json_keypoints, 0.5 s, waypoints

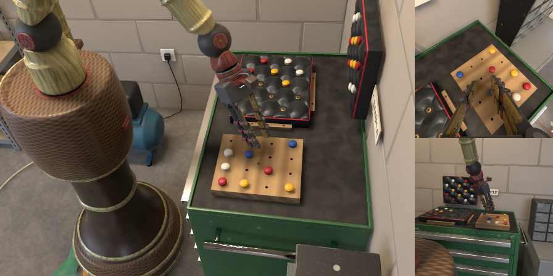R 678 -172 73, 39 -29 -87, -60 -80 0, 36. Camera 770 -910 899, -20 64 -74, 98 18 -11
{"arm": {"points": [631.2, -136.5, 178.1, 695.1, -149.5, 73.5, 661.3, -194.1, 73.4]}}

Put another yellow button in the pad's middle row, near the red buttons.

{"arm": {"points": [612.7, -240.2, 161.4, 672.9, -266.1, 57.0, 630.8, -302.9, 56.9]}}
